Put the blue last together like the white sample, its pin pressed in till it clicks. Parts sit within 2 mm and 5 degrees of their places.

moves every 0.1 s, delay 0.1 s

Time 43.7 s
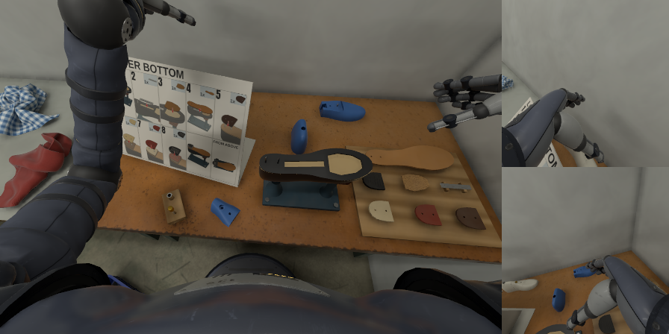C559 R586564324434566536549502587096t515488623i521606624m504606625r487607622l472604602e628591233 L457547375549550571578512438096t515512623i521394624m504394625r487393622l472396602e419595300

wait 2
Ri501500500r500489501l500498501
Ri502500500m501500500r500458494l502476507
Ri502500500m502500500r502437467l506446496
Rm502500500r503451448l507440468
Rl505463455
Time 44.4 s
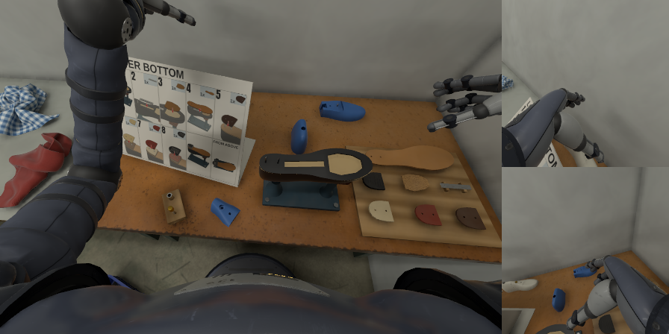C559 R586564324434566536549502587096t515488623i523605624m505606625r489549601l476561605e628591233 L457547375549550571578512438096t515512623i521394624m504394625r487393622l472396602e419595300

Rl501490466
Rl500500486
Rt500501500i500498501m500499500r500500495l500501494
R498502502500498500500t500509501i500488501m500491500
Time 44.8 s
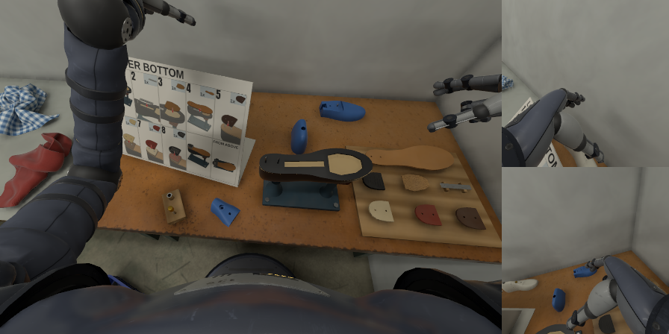C559 R586564324434566536549502587096t515488623i523605624m506606625r490540570l478538562e628591233 L457547375549550571578512438096t515512623i521394624m504394625r487393622l472396602e419595300

R496505505500495499500t500511501i500486501m500488500
R493509509500490499500t500514501i501489500m500488500
R489512513499486499500t500503501i501502500m500499500
R487515516499483498500t500511501i500496500m500495500r500501498l500500499
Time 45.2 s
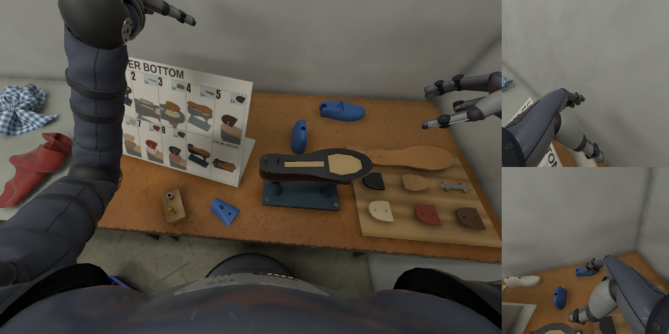C559 R584567326431567528539502592076t515501625i524591626m506594625r490540566l479539560e629590235 L457547375549550571578512438096t515512623i521394624m504394625r487393622l472396602e419595300

R486515517500482498500t500504500i500496500r500501500
R486515517500481498500t500501499i500497500
R486515517500481498500t500499500i500499500m500498500r500500501l501500500
R485515517500482498500t501513500i499493500m500492500r500500498l501500499
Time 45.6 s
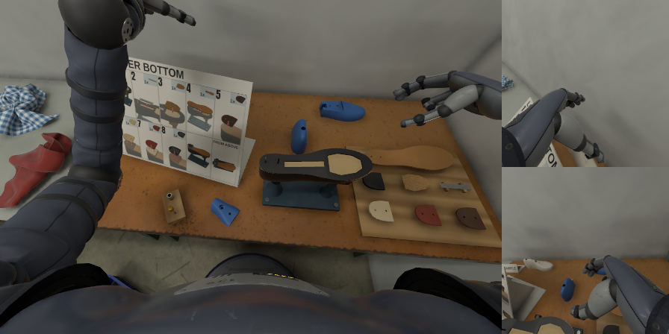C559 R578574333428569508512502599069t515505625i524589626m506590625r490541566l478539559e633583242 L457547375549550571578512438096t515512623i521394624m504394625r487393622l472396602e419595300

R485515517501482497500t500499500i500501500m500499500r500499500l500500501
R485514518501482497500t500508499i500497500m500495499r500500499l500500499
R485514518501482498500t499494499i500503500m500503500r500500501l500500501
R485513518501482498500
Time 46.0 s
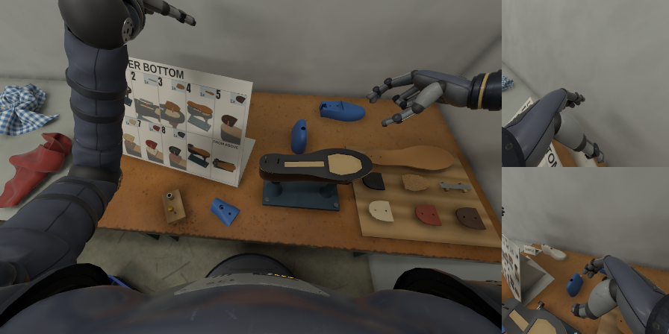C559 R571580339432572488485502599059t515511625i524586626m506585625r490540565l479539559e633579254 L457547375549550571578512438096t515512623i521394624m504394625r487393622l472396602e419595300

R484513518501482497500t500494500
R483513518502482497500
R483513518502482497500
R483512518502482497500
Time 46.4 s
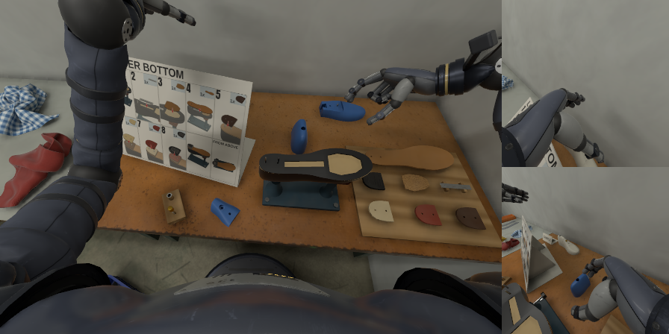C559 R564586346440575472458501591067t515505624i523588626m506588625r490540566l479539560e625585271 L457547375549550571578512438096t515512623i521394624m504394625r487393622l472396602e419595300

R483511518502482496500
R483511518502482496500
R483512518503482497500
R483512517503482497500
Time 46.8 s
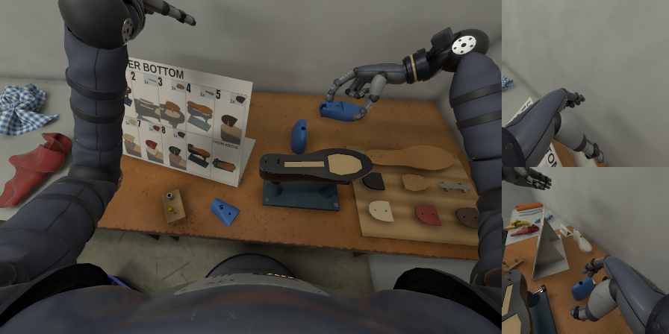C559 R557592354453578459435501576068t515505624i523588626m506588625r490540566l479539560e614585287 L457547375549550571578512438096t515512623i521394624m504394625r487393622l472396602e419595300

R483512517504482497500
R483512517504482497500
R483513516504482497500
R483513515504482498500
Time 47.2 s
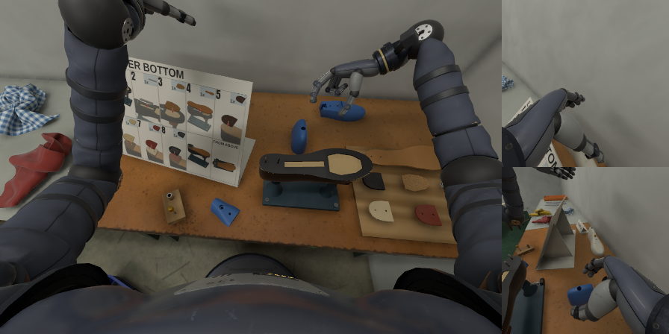C559 R551597361469582452417501555068t515505624i523588626m506588625r490540566l479539560e601582301 L457547375549550571578512438096t515512623i521394624m504394625r487393622l472396602e419595300

R484514514504482498500
R485515513505482498500
R486517511505482498500
R488519507505483499500
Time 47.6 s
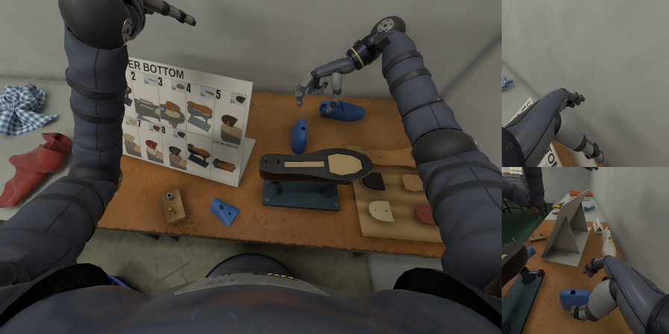C559 R544604366485586451405500530068t515505624i523588626m506588625r490540566l479539560e587577311 L457547375549550571578512438096t515512623i521394624m504394625r487393622l472396602e419595300

R490521504505485499500
R494519501504489499500
R497514499502493499500
R500508498501497500500
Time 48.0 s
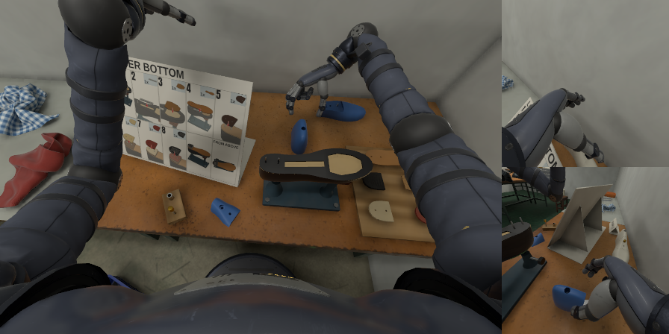C559 R541612368495589454401500511068t515505624i523588626m506588625r490540566l479539560e580575314 L457548375549550571578512438096t515512623i521394624m504394625r487393622l472396602e419595300

R500503499
hold
hold
R500505499t500505500i500497500m500495500
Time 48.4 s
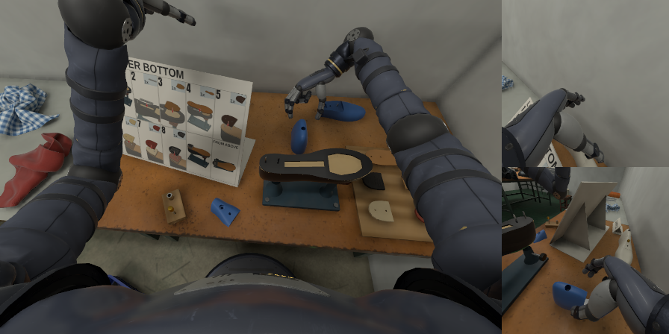C559 R541614368496589454400500509068t515505624i523588626m506588625r490540566l479539560e580576314 L457547375549550571578512438096t515512623i521394624m504394625r487393622l472396602e419595300

R500510497
R500515496t500505500m500495500
R501518495t500504500i500497500m500495500
R500518495t500504500i500497500m500495500
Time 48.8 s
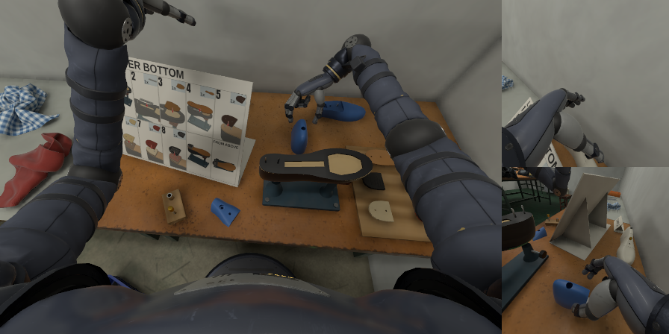C559 R541620366496589454400500509057t515511625i523585626m506582625r490540566l479539560e581579312 L457547375549550571578512438096t515512623i521394624m504394625r487393622l472396602e419595300

R500515496t500504500i500497500m500495500
R500514496t500504500i500496500m500495500
R500513497t500504500i500496500m500495500
R500510497t500504500i500495500m500495500
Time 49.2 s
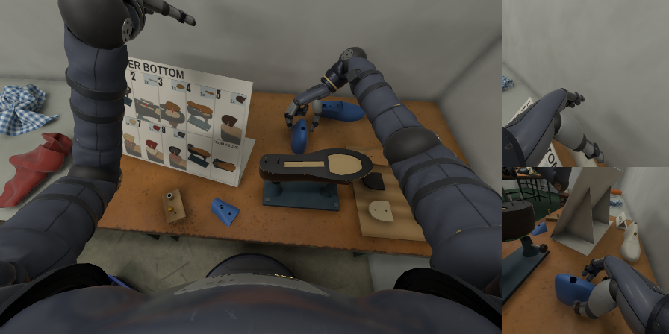C559 R541626364496589454400500509047t515516625i523580626m506575625r490540566l479539560e581582311 L457547375549550571578512438096t515512623i521394624m504394625r487393622l472396602e419595300

R499507498t500504500i500495500m500495500
R500504499t500504500i500494500m501500500
Rt500499500i500494500m500501500
Ri500493500
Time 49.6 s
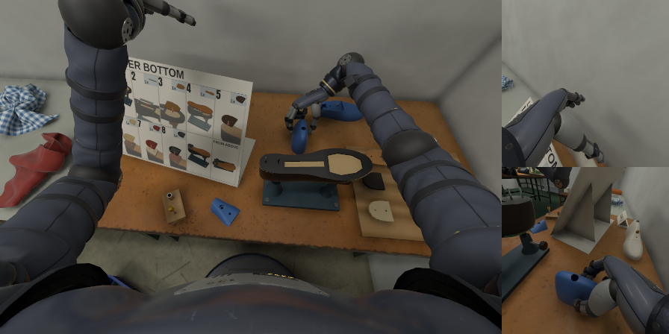C559 R541628364496589455400500509041t515518625i523573626m507574626r490540566l479539560e581583310 L457547375549550571578512438096t515512623i521394624m504394625r487393622l472396602e419595300

Rt500501500i500498500m500499500
R500500500t500514498i500493498m500493498r500500499l500500499
Rt502528493i499488496m500487496r500500497l500500497
Rt503536489i498483495m499484494l501500497
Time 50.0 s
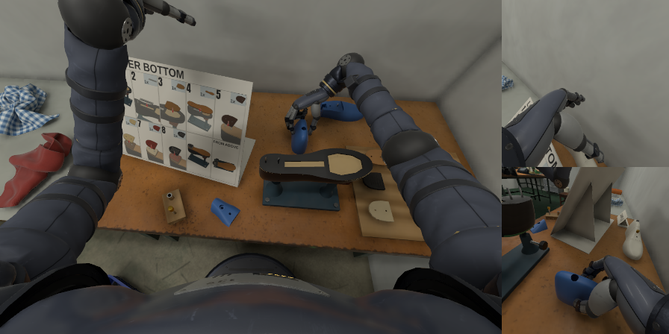C559 R541628364496589454400500510038t515519624i524571625m506572625r490540565l479539558e581583310 L457547375549550571578512438096t515512623i521394624m504394625r487393622l472396602e419595300

Rr500500497
Ri498482495m499483494r500500497l501501497
Rt503534489
Rr500500497l500500498
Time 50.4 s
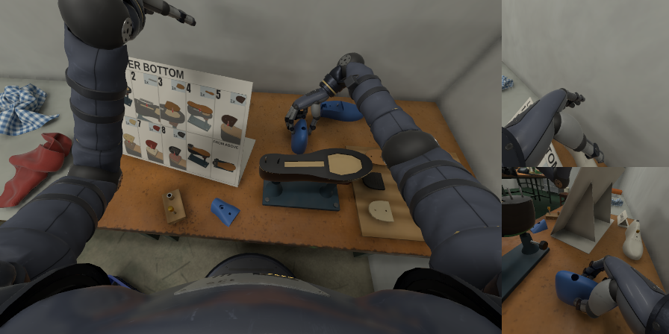C559 R541628364496589454400500509036t515520624i524571625m506572625r491540561l479540555e581583310 L457547375549550571578512438096t515512623i521394624m504394625r487393622l472396602e419595300

Rr500500497l500500498
hold
hold
R500495500r499501498l500501499 L509503500498500501500t500492501i500508501m500508500r500509500l500506503
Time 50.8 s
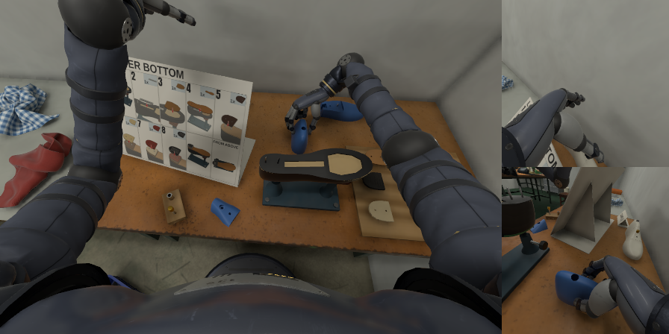C559 R541628364496589454400500509036t515520624i524571625m506572625r491540558l479540553e581583310 L457547375549550571578512438096t515512623i521394624m504394625r487393622l472396602e419595300

R501490501501501500500 L520507500496500503500t500489501i500512501m500512500r500512500l500509505
R505484503500505500500 L534510502493501505500t500487501i500513501m500512500r500512500
R509481504500509500500r500501499l500501499 L545512503491501506500t500496501i500501500m500501500r500505500l501505502
R514482507500513500500 L552512504490501506500t500485501i500506501m500503500r500505500l501505502e528481520
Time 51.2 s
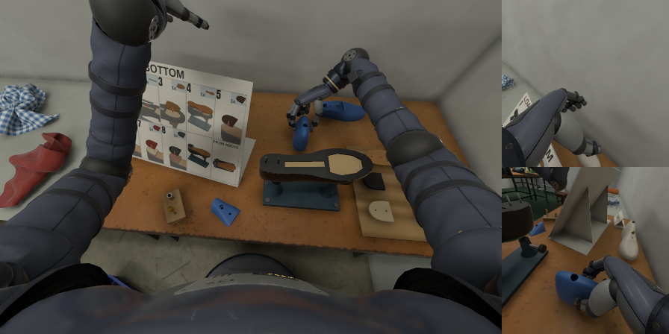C559 R543622365493589455401500516036t515520624i524571625m506572625r490541557l478541552e585583309 L471552376546560565576511436078t515499625i521407626m504406625r488406622l472405607e428592305

R517486509499517500500 L554511505491501506500t500498500i500499500m500501500e519470522
R518489511499519501500r500502499 L554510507492501506500t500487500i500507500m500505500l500502501e515464522
R518490511499519501500 L553510507492501505500t501477498i500513500m500508500e518462520
R518490512499519500500 L553511506493502503500t500504499i500498499m500501500e520463517
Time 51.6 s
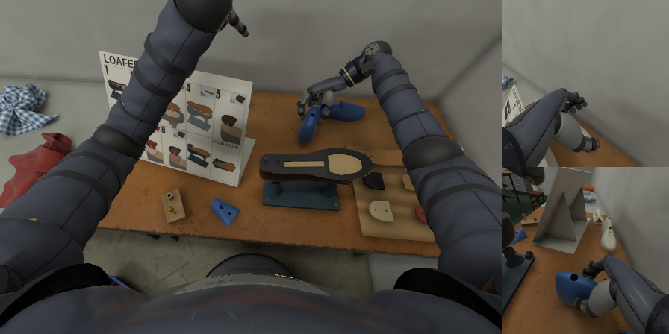C559 R550617370480588458409500542036t515520624i524571625m506572625r490543556l478542551e592583305 L494557379541572556575509434056t515484625i521415626m504410625r488410622l473408608e436578314

R518491513499519500500 L553511505494502502500i500496499m500501500e522464514
R517492514500518501500 L552512505495502502500m500499500e528473509
R516492514500518501500 L551513505497503501500e536485504
R515491515500519500500e513498493 L552516503498503499500e535490501
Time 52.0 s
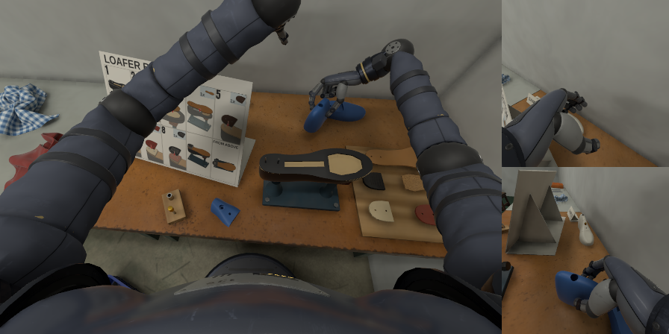C559 R557614376469588464424500566036t515520624i524571625m506572625r490543556l478542551e598583302 L516563382540577550573506432070t515496624i521411625m504411625r488410622l473408608e448567318

R513491516499519500500e512497493 L550519500499503498500e529486499
R512492516500519501500 L545524495500503497500e519486500
R509492517500519501500 L537530490501503495500e510490500
R507493518500519500500 L522537482502503494500e495497501
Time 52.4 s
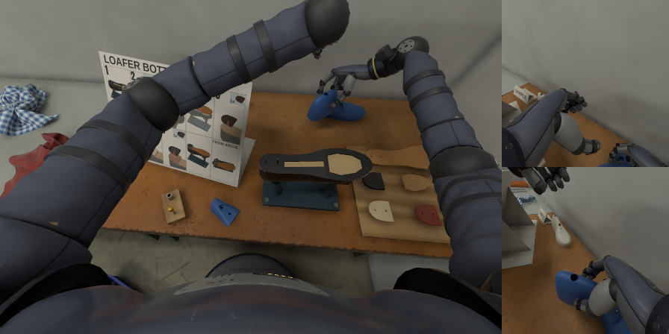C559 R561611384459587474446500584036t515520624i524571625m506572625r490543556l478542551e602583300 L536574381545575549571503429070t515496624i521411625m504411625r488410622l473408608e458561319

R503494519500518500500 L508542476503503494500e486512500
R499496519500518500500 L499543474503503494500
R495498519500519501500 L499540475503502494500
R493502516500519501500 L503530482502502495500
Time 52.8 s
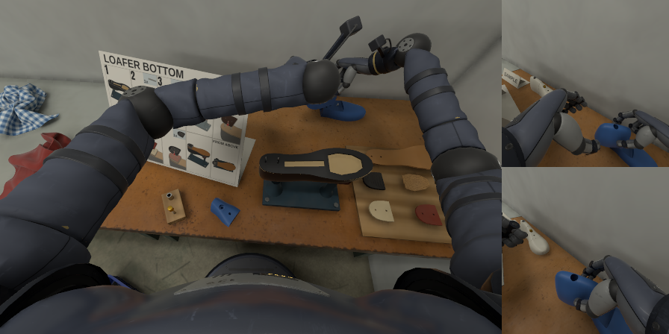C559 R561609393453587486472500596036t515520624i524571625m506572625r490543556l478542551e602583299 L539591371553568551568501427070t515496624i521411625m504411625r488410622l473408608e452570317

R492507513500518500500 L508519489501501497500
R493512509501517500500 L506509495
R495517504501515501500
R498516501500510501500
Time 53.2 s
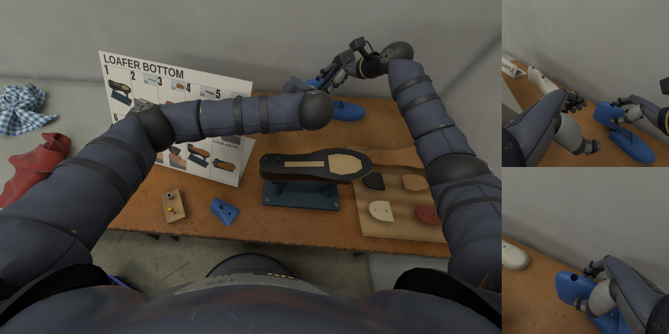C559 R558615398450587499497500600036t515520624i524571625m506572625r490543556l478542551e601588297 L541596368555566551568500426070t515496624i521411625m504411625r488410622l473408608e453574316

R500511500500505500500
R500505500
hold
hold
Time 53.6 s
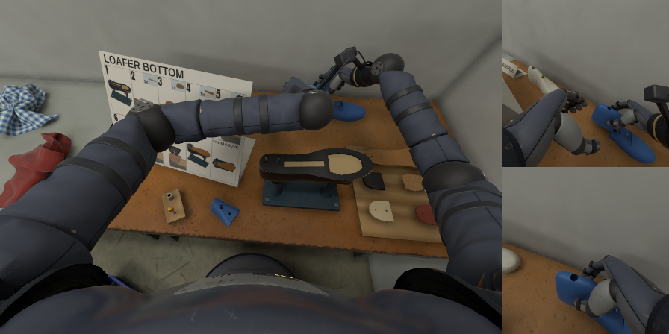C559 R558618398450587501501500600036t515520624i524571625m506572625r490543556l478542551e601589296 L541596368555566551568500426070t515496624i521411625m504411625r488410622l473408608e453574316

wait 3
Rt504535488
hold
hold
R500499499
hold
R501500499500499500500
R501501499500499499500
R501503499
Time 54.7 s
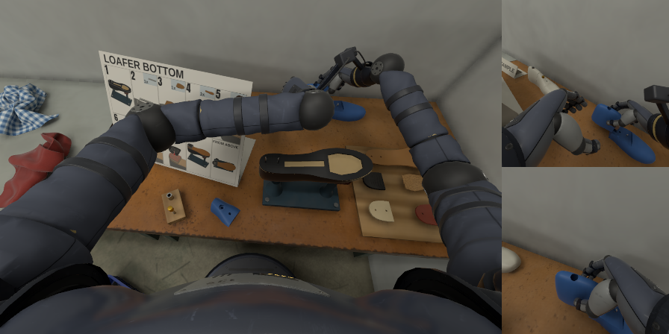C559 R558618398450587500500500600036t515520624i524571625m506572625r490543556l478542551e601589296 L541596368555566551568500426070t515496624i521411625m504411625r488410622l473408608e453574316

R501505499
R501506499
R501505499
R501504500
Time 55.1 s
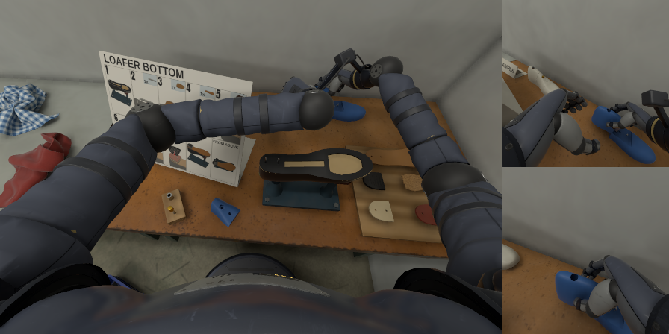C559 R559621397451587500500500600036t515520624i524571625m506572625r490543556l478542551e601590295 L541596368555566551568500426070t515496624i521411625m504411625r488410622l473408608e453574316

R500503500
hold
hold
hold
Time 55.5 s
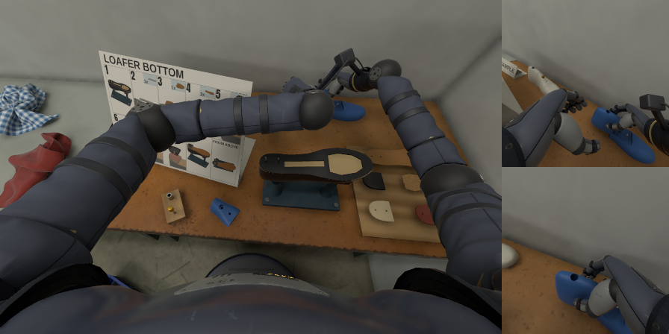C559 R559622398451587500500500600036t515520624i524571625m506572625r490543556l478542551e601591295 L541596368555566551568500426070t515496624i521411625m504411625r488410622l473408608e453574316

R500502499
R500506499
R500510500
R500512500
R500509500
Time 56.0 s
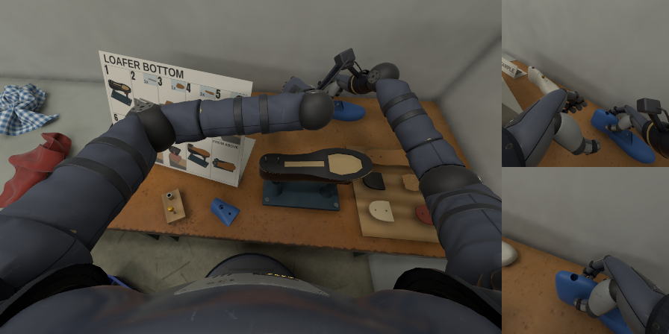C559 R559626398451587500500500600036t515520624i524571625m506572625r490543556l478542551e600592295 L541596368555566551568500426070t515496624i521411625m504411625r488410622l473408608e453574316

R500504500
R500501499
hold
hold
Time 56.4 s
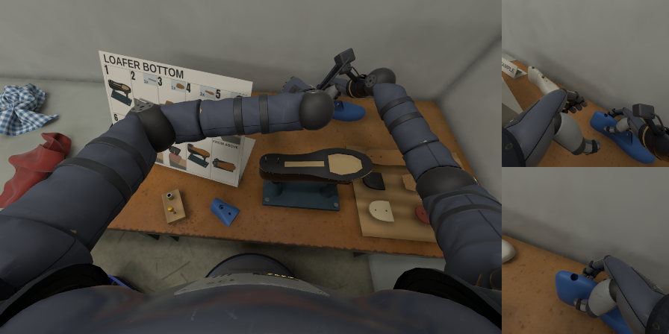C559 R559628398451587500500500600036t515520624i524571625m506572625r490543556l478542551e599593295 L541596368555566551568500426070t515496624i521411625m504411625r488410622l473408608e453574316

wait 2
R500500500t503527493i498486497m500488497
Rt501509498i499495499m500496499
Rt500499500i500501500m500501500
Rt500498500i500502500m500502500
Rt500497500i500503500m500503500
Rt500497500i500504500m500504500
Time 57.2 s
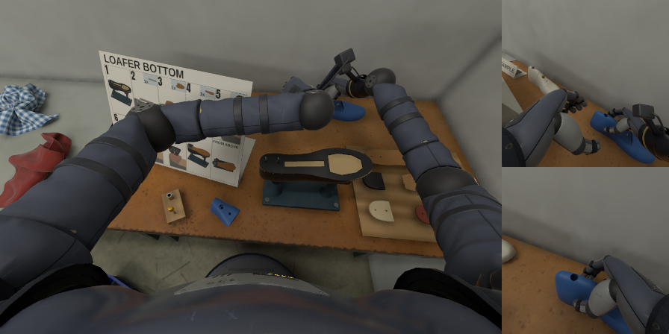C559 R559628398451587501500500600041t516517625i523573626m506574625r490543556l478542551e599593295 L541596368555566551568500426070t515496624i521411625m504411625r488410622l473408608e453574316

Rt500490500i500510500m500510500r500498504l500499501
Rt500493500i500508500m500507500l501498505
Rr500498507l500499504
Rt499500500m500501500r500500504l500499503
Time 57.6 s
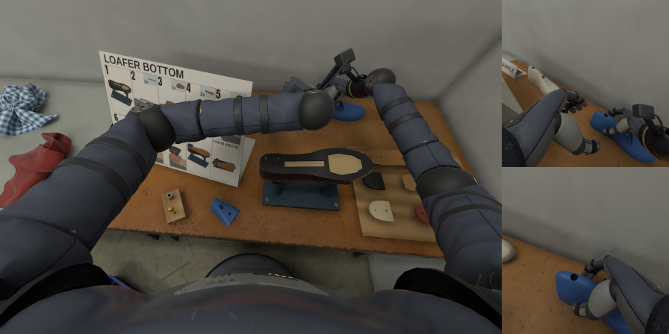C559 R559628398451587500500500600058t515509625i523582626m506583625r490541559l479540554e599593295 L541596368555566551568500426070t515496624i521411625m504411625r488410622l473408608e453574316

Rt500501500r500500503l500500502
Rr500500502
Rr500500502l500500502
Rr500500502
Rl500500502
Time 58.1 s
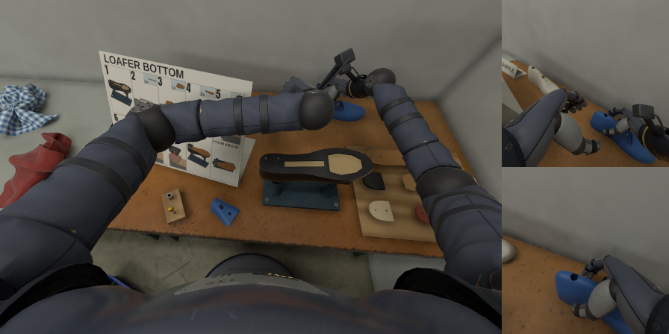C559 R559628398451587500500500600058t515510624i524583626m506583625r490541566l478540559e599593295 L541596368555566551568500426070t515496624i521411625m504411625r488410622l473408608e453574316

Rr500499501
Rl501500501
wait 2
R500498500 L500499500
R500494500e501493500 L500494500e498492500
R500488500e500486500 L500488499e498486500
R500482499e500481500 L499482499e499481500
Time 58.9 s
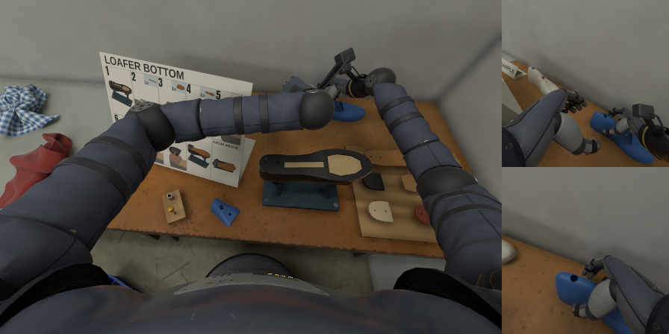C559 R559628398451587500500500600058t515510624i523583626m506583625r490540566l479540559e599592295 L541596368555566551568500426070t515496624i521411625m504411625r488410622l473408608e453573316

R499478499e500479500 L499478499e499479500
R499474500e501477501 L500474500e499477501
R500474500e501478501 L500475500e500478501
R500477500e500479500 L500477500e500479500
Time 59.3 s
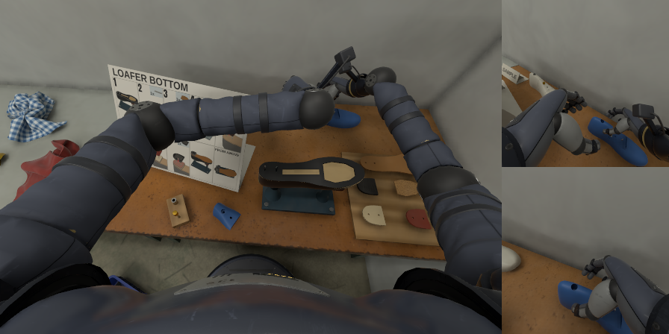C559 R559627398451587500500500600058t515510624i523583626m506583625r490540566l479540559e600592295 L541595368555566551568500426070t515496624i521411625m504411625r488410622l473408608e453573316

R500479500e500479500 L500479500e499479500
R499479500e500479500 L500479500e499479500
R500479500e500479500 L500479500e499479500
R500478500e500479500 L500478500e499479500
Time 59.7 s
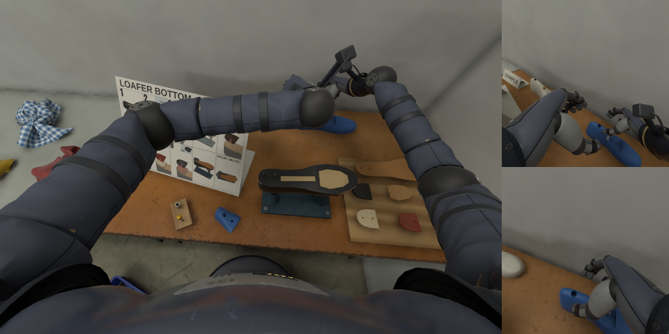C559 R559626398451587500500500600058t515510624i523583626m506583625r490540566l479540559e600592295 L541595368555566551568500426070t515496624i521411625m504411625r488410622l473408608e453573316

R500480500e500480500 L500480500e499480500
R500481500e500480500 L500481499e499481500
R500481500e500480500 L500481500e499480500
R500479500e500480500 L500479500e499480500
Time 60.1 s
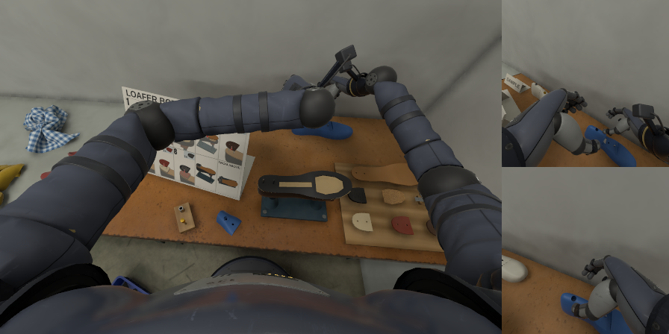C559 R559627398451587500500500600058t515510624i523583626m506583625r490540566l479540559e600592295 L541595368555566551568500426070t515496624i521411625m504411625r488410622l473408608e453573316

R500480499e500480500 L500480500e499481500
R499480499e499480500 L500480499e499480500
R500479500e499479500 L500480499e499479500
R500480500e499479500 L500481500e499479500
